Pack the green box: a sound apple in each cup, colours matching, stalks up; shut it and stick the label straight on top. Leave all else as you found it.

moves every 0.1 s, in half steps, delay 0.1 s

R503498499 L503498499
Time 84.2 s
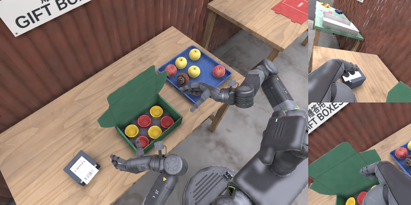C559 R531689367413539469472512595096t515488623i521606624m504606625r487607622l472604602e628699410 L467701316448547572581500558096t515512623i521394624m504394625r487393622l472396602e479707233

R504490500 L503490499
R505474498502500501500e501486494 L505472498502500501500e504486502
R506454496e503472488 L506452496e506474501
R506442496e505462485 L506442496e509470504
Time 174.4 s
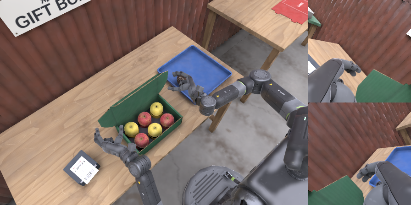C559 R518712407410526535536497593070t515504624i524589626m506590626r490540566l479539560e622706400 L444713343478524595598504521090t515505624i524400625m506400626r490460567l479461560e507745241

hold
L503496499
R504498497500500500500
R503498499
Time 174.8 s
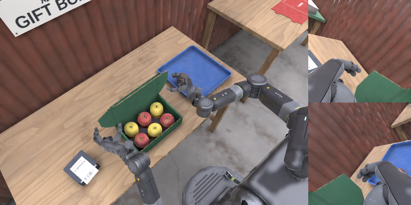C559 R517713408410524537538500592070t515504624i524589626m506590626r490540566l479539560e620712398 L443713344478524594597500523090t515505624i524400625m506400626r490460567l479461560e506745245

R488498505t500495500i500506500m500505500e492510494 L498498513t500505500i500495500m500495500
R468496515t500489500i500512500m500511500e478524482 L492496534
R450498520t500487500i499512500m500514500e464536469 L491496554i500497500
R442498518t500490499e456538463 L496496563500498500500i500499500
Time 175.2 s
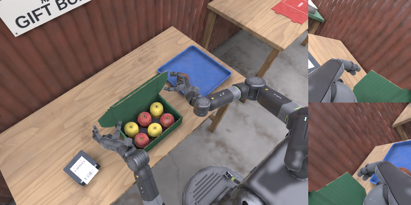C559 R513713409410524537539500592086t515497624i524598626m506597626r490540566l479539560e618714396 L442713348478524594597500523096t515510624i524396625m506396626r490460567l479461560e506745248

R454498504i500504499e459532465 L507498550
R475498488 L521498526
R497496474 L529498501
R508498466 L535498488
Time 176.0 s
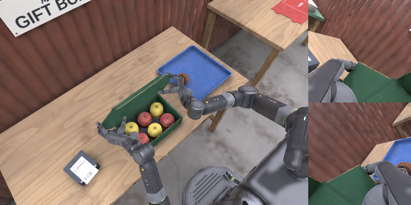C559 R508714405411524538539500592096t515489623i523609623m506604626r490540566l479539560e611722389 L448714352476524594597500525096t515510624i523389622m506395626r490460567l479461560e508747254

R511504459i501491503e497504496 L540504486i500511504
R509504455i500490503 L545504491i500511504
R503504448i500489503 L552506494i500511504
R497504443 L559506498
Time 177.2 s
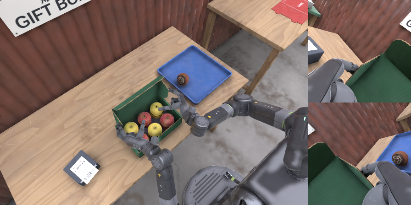C559 R508716384407524528529500596096t515489623i523602625m506604626r490540566l479539560e607728381 L468716349486525596599501514096t515510624i524396625m506395626r490460566l479461560e517753248

R552488552501448498500i500493502e637466579 L444486459499552502500
R535482546501456498500i500492502e609458560 L451478474499542502500
R517476537501466498500i500493502e572458540 L461472492499534502500e431374441
R509474536503472499500e554458531 L468472502497530501500i500497499e436368462
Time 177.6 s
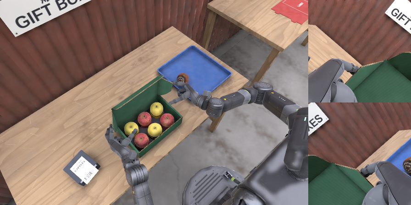C559 R516713392403525498498499600096t515489623i523596627m506604626r490540566l479539560e631723395 L459713343517526595598502482096t515510624i523399626m506395626r490460566l479461560e501732225

R505474536502472501500i500501500 L466472501498528499500
R499476533500472500500i500508498 L469476505498526499500
R490476529500474500500i500510498 L471476513500522500500
R485478526501476498500i501508498 L477478520499522502500
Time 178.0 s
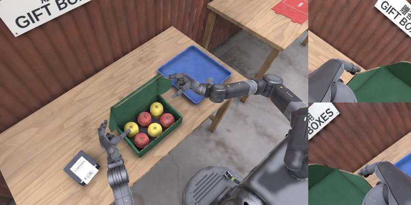C559 R516709398406526480479498598096t515489623i523598626m506604626r490540566l479539560e640715401 L452709344534527590593502464096t515510624i523398626m506395626r490460566l479461560e490709220

R481480526501476498500 L481478526499524502500
R481482526501476498500 L484478528499526502500
R476486522500476500500 L491484531500526500500
R474490516500478500500 L498490532500524500500
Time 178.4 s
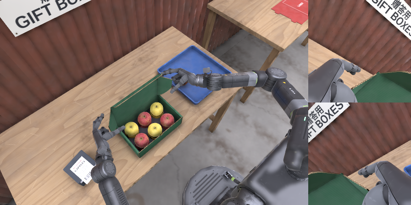C559 R511706403411527464463498593096t515489623i524600626m506604626r490540566l479539560e641707404 L448705349548527583586502450096t515510624i523398626m506395626r490460566l479461560e487712230

R483494507i500504499 L502496523
R496496503
L503496499499500502500
hold
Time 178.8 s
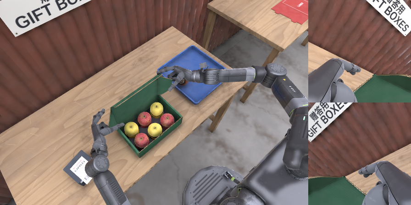C559 R508705404414527457455498589096t515489623i524603625m506604626r490540566l479539560e639701405 L448705352555527579582502442096t515510624i523398626m506395626r490460566l479461560e486715239

hold
hold
hold
R489498481502500501500 L523498511502500501500
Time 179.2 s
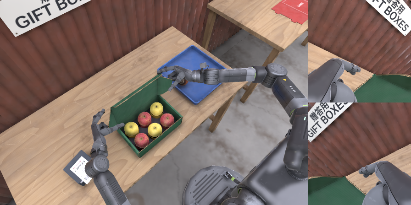C559 R508705404413527458456498590096t515489623i524604625m506604626r490540566l479539560e639701405 L448705352555528579582502442096t515510624i523398626m506395626r490460566l479461560e486715239

R477498464e470514494 L543498521
R469500449501500503500e461522490 L557500526502500501500
R473502447503500504500 L558502522504500502500
R482504446505500504500 L556504512505500504500
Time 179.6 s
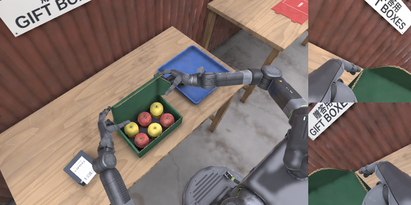C559 R503705397413527458456497590096t515489623i524604625m506604626r490540566l479539560e634703404 L455705356555527579582503442096t515510624i523398626m506395626r490460566l479461560e486716239

R493506450506500505500 L553506501506502505500
R508512453509500509500 L549512486509502509500i501499500
R520518454514500513500r499501501 L545518476513502511500
R529524454515498514500i500498501 L544524470515502514500i501500500
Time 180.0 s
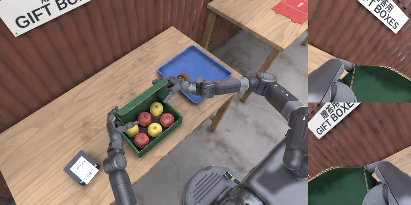C559 R503707389412525460457490590096t515489623i524606624m506604626r490540565l479539560e631711401 L464707355554525580581510443096t515510624i524395625m506395626r490460566l479461560e488717234

R528528456515498514500e522562473 L542528469515502514500
R527532458515498514500i500497501r500500501 L539532470515502514500i500502501
R526534461515498514500 L535536470516502512500
R527540464515498514500i500497501 L532540471518502513500i500503501
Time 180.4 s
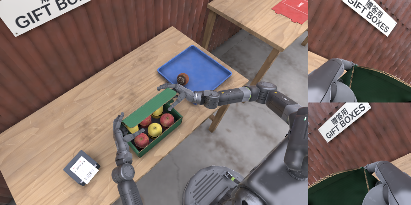C559 R508713382410521463458476588096t515489623i524605625m506604626r490541566l479539560e636724396 L470713349552522583580524444096t515510624i524394624m506395626r490460566l479461560e495724226

R525542468515498514500 L530542475517500515500i499503501
R523542471515498514500i499498501r500499501 L528544476515500514500
R519540474515500514500e522566442 L524544478514502512500
R514534480513500511500e516554450 L519536485513502509500
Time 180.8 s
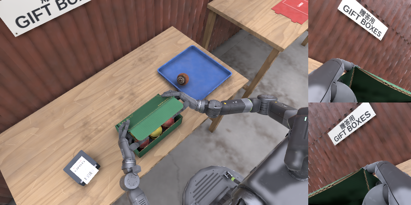C559 R513721376408517464460463584096t515489623i524603625m506604626r490540566l479539560e641738386 L475721343550517585577537448096t515510624i524397625m506395626r490460566l479461560e508740226

R510526485508500506500e510540461 L514526489510500507500
R504514491505498504500i499501500r501500501e505522476
R503506495e502510487 L505504498
Rr501500500 Li499499500
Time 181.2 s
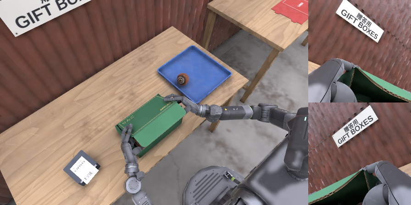C559 R515725374407514465462457582096t515489623i523603625m506604626r490540567l479539560e644746379 L477725341549515586575543450096t515510624i524397625m506395626r490460566l479461560e517748228

Ri500501500
Li500498500
R512498508t500508501i501496501m500495500r499500500
R530494526501500498500t500514501i501500500m500490500
R550490547510500494500t500514501m500489500
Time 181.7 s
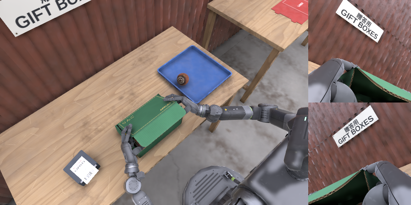C559 R515725374408514465462457582096t515491624i523602625m506604626r491540566l479539560e644746378 L477725341549515586575543450096t515510624i523396625m506395626r490460566l479461560e517748228

R567482564520498486500t500511500m500489500
R570462557533496478500t500511500m500489500
R561438530537496474500t500510500m500488500e559344598
R546418498540496473500t500505500m500490500e535336584
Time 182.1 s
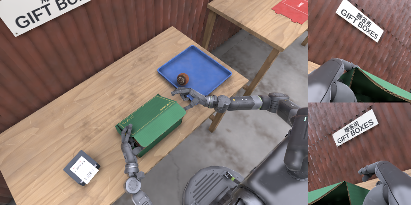C559 R526722384410527466457451576074t515507625i524602625m506589626r490540566l479539560e657733390 L477725341549515586575543450096t515510624i524396625m506395626r490460566l479461560e516748228

R528408471541498471500t500503500m500495500e507346563
R499410448544496470500i500499500m500499499e466360550
R466424434544496470500t501510499i500495502m500496499r500500498l500500498e421372539
R439438425541496471500t500501500i500497500m500499500r500501500l500499500e383380525
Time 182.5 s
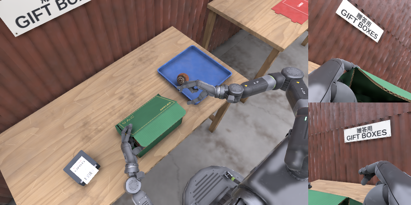C559 R532706381418552476445441559063t515513625i524602626m506581626r490540566l479539560e659702404 L477725341549515586575543450096t515510624i524396625m506395626r490460566l479461560e517748228

R423444420543496472500i500494499r500501500e361380505 Lr500500501
R419460420544496470500i500493499r500500501l500500501
R417478419544496470500i500491499 Li501499500
R421504425540498473500i500490500e363422453
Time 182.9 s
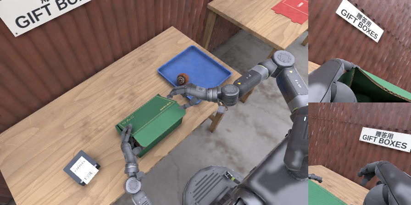C559 R518697366431572492431439539057t515515625i524593626m506579626r490541566l479539560e633679406 L477725341549515586575543450096t515510624i524396625m506395626r490460566l479461560e517748228

R425526430537498476500i500489500e373446445 Li500499500
R443544448529498481500t501508499i500498500m500496499r500500499l501500499e400472449
R467554468519498489500t501520497i499495500m500491498r500500497l501500497
R486554488509500495500t500499500i500497500m500501500r501500500l501500500 L494496495
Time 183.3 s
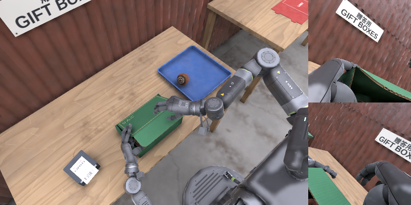C559 R503702353445583511420444523050t515515625i524582626m506579625r490540566l479539560e608668396 L477725341549515586575543450096t515510624i524395625m506395626r490460566l479461560e517748228

R496550498r500500501l500500501 L478494482
R497542505 L457490465498498504500
R495538511499500502500t499490500 L438488449496494507500i500499500
R490532515500500504500t498493500e499526502 L431486441489484517500e483470467
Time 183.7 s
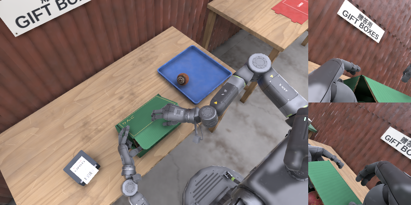C559 R501712352447584514419445521046t517518624i524579626m506579625r490540566l479539559e604673395 L472725338549516586575543450096t515510624i524397625m506395626r490460567l479461560e516747228

R489530519502500505500t497495500 L434486443483472530500r500500499e484460447
R488530521501500507500 L444488441477464538500
R491530518502500510500 L457500439475462541500
R498530513501500512500t497501500 L466510434474462543500
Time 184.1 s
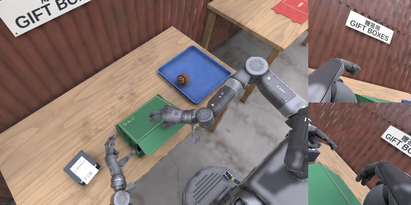C559 R499718354445582515420443520054t516510624i524579626m506580625r490540566l479539560e604678395 L458723326530532590574551457096t515510624i524396625m506395626r490460566l479461560e513740218

R505532504503500513500t497503500 L471518432474460543500
R507530504t496506500 L477516438476464540500
R505524503503500508500t495507500 L481512453481472531500
R502518505t495508500 L487508467486480524500
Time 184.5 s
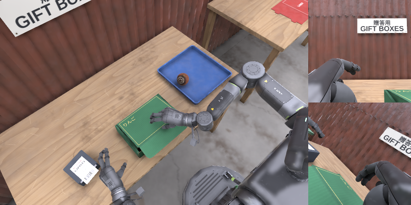C559 R499724354440579515424438519056t517508625i524579626m506580625r490540566l479539560e605686396 L451727312494551586567566466096t515510624i524396625m506395626r490460566l479461560e517731203

R502516505t495508500e497512496 L491508473488484521500
R502516505t495509499 L487512467487480522500
R503520504502500505500 L478516454482470531500
R503526504t496507499 L474524440477464538500
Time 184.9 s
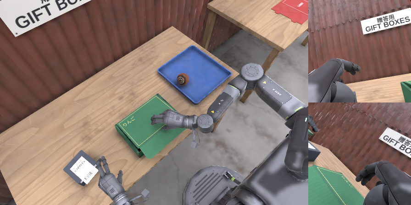C559 R500727354439577516425437519052t515512625i524579626m506580625r490540566l479539560e605689395 L447729305474556579560573468096t515510624i524396625m506395626r490460566l479461560e522732200

R503528504501500507500t497506499 L472526435475462541500
R503524504503500508500 L475524438476464540500
R503520504503500508500 L480518455481470531500
R500512504t498504500 L487512471486480520500
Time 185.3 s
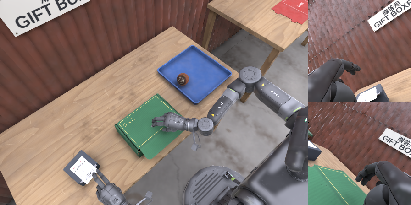C559 R501732353436575516427434518049t514515624i524579626m506580625r490540566l479539560e605695395 L440734292442555560547583470096t515510624i524396625m506395626r490460566l479461560e537747208

L493506488
Rt499503500 L497502496498498504500
hold
Rt500503500
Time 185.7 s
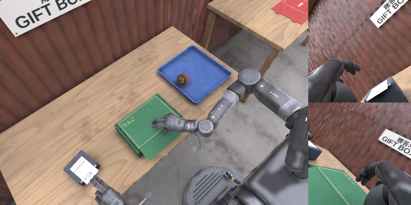C559 R501733353435574517428433518049t513515624i524579626m506580625r490540566l479539560e606697395 L438735287432553551542585469096t515510624i524396625m506395626r490460566l479461560e541751211

R498500508
hold
R499500506t500503500 L500498504
L499500506
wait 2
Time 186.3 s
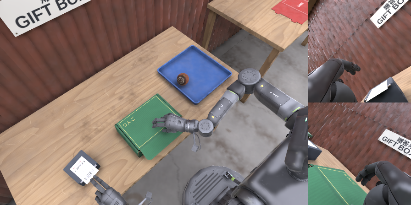C559 R501733353435574517428433518049t514515624i524579626m506580625r490540566l479539560e606697395 L438735287432552551542585469096t515510624i524396625m506395626r490460566l479461560e541751211

Rt500502500
hold
Rt500501500i500501500
R504492497t500495500i500506500m500506500e497494501 L503494513504504491500
R513482486500500504500t500487500i500512500m500512500e497492501 L506486525511510481500
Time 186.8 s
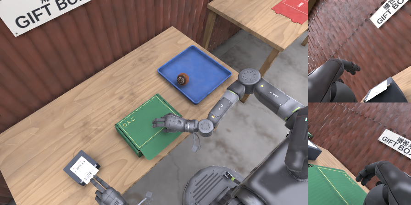C559 R501733353435574517428433518050t515515624i524580626m506580625r490540566l479539560e606697395 L438736288432553551542585469096t515510624i524396625m506395626r490460566l479461560e541751211

R528484465502500510500t500484500e497508496 L507478539519516469500
R547494445504500515500e496532489 L511474550527520460500
R557518434504500520500t501496500e495558482 L511474554529522454500
R557540439505500522500t500501500e498574477 L511474554529522454500
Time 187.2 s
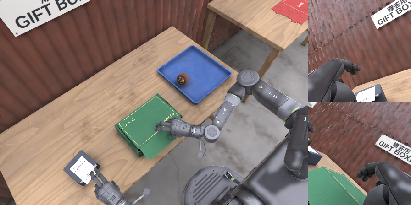C559 R507731345430569518433427517076t515500625i524591626m506591625r490540566l479539560e605699394 L440732297452558566558577475096t515510624i524396625m506395626r490460566l479461560e536750213

R544554455504500520500t500502500e501572476 L511476554529522454500
R527554473504500515500e502556479 L512474557529522454500
R512536490 L515480556528524456500
R504518500501500503500 L517486557529528459500e462490519
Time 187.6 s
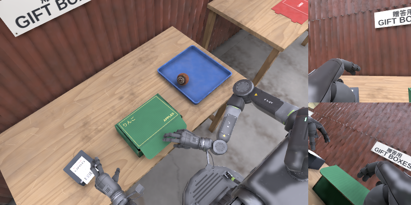C559 R514741337422559520443419515075t515502625i524591626m506591625r490540566l479539560e605712390 L443727308481553583577560479096t515510624i524396625m506395626r490460566l479461560e526748216

L523498558529534463500e470498525
L529508559531538468500
L532516558531540473500
L534520557530542475500
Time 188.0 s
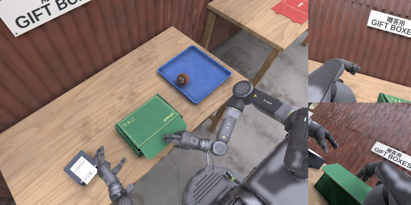C559 R514742337422559520443419514075t515502625i524591626m506591625r490540566l479539560e606714390 L449728320514536592584545470096t515510624i524396625m506395626r490460566l479461560e520747221

L530514548525536481500
L523508536518526486500
L513504520510512494500
L506500505504504497500
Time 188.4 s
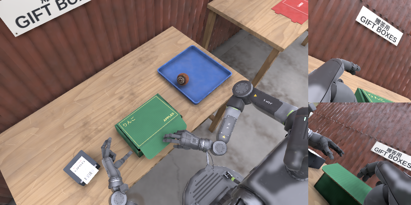C559 R514742337422559520443419515075t515502625i524591626m506591625r490540566l479539560e606714390 L455730329537519591581540458096t515510624i524396625m506395626r490460566l479461560e519752234

hold
L503496499500500500500
hold
R498498504
R491494513
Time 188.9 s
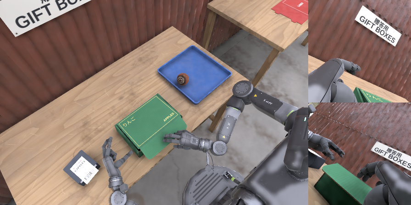C559 R514742337422559520443419514075t515502625i524591626m506591625r490540566l479539560e606714390 L455730329538517591581540458096t515510624i524396625m506395626r490460566l479461560e519752236

R483484525
R480468528
R482452522499500497500e496458513
R488436514498500495500e493446514
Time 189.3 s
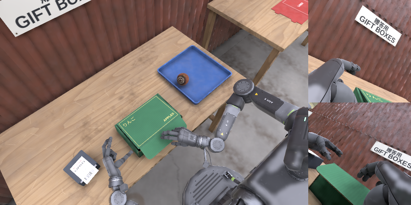C559 R511740341422559521443419515075t515502625i524591626m506591625r490540566l479539560e606711391 L455730329538517591581540458096t515510624i524396625m506395626r490460566l479461560e520752236

R490422511498500495500e493440514
R490418511499500493500e494442513
R489420513499500493500e496438513
R488422516499500493500e500436513
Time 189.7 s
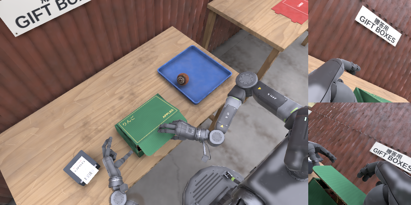C559 R508726344424562520440422515075t515501625i524591626m506591625r490540566l479539560e605700394 L455730329538517591581540458096t515510624i524396625m506395626r490460566l479461560e520752236

R483424521498500495500e500436509
R481424524498500495500e505436509
R481432524498500495500e503442504
R484446519498500495500
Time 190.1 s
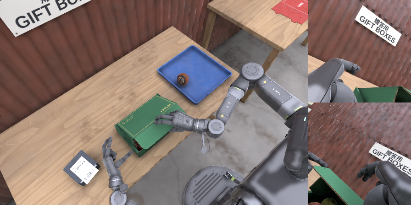C559 R505711347427566519436425516075t515501625i524591626m506591625r490540566l479539560e605687396 L455730329538517591581540458096t515510624i524396625m506395626r490460566l479461560e519753236

R489464513
R496482507t500501500
hold
hold
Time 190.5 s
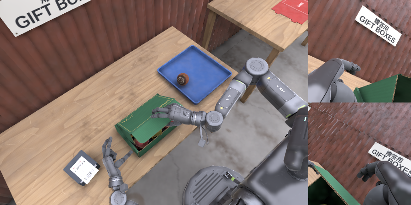C559 R502704350429568518434427517075t515501624i524591626m506591625r490540566l479539560e606681396 L455730329538517591581540458096t515510624i524396625m506395626r490460566l479461560e520752236

L509500518
L516504535
L523506549
L525506553
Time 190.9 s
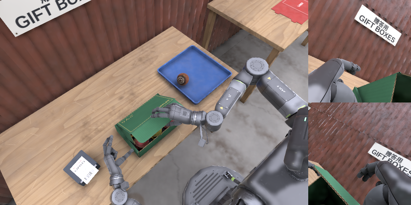C559 R502704350429568518434427517075t515502624i524591626m506591625r490540566l479539560e606681396 L456731332538517591581540458096t515510624i524396625m506395626r490460566l479461560e520753238

L523506549
L518502540
L514500527
L509498518
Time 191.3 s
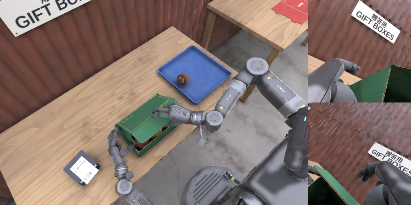C559 R502704350429568518434427517074t515502624i524591626m506591625r490540566l479539560e606681396 L460732342538517591581540458096t515510624i524396625m506395626r490460566l479461560e521754243

hold
hold
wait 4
L505496498
hold
